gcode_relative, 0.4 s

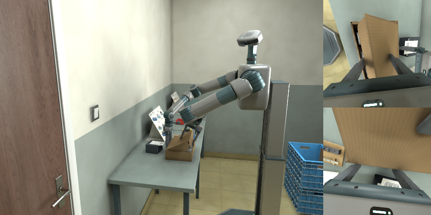R 658 -161 49, 1 0 -100, 0 100 0, 120. L 495 -99 118, 42 0 -91, 91 0 42, 93. Base. Camera 299 1650 775, 22 -95 -21, -98 -22 -1

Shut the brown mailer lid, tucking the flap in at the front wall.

T2 G91 G1 X1.1 Y0.3 Z4.6 A-0.1 B6.5 C0.0 S89.3
